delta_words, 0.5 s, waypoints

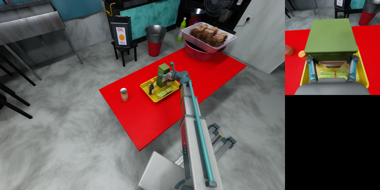R 181 705 745, -49 50 71, 82 0 57, 67. Base. Camera 926, 0 81 59, 100 0 0

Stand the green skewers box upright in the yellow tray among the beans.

R down 38 tipaway 0 close 6 B500500500
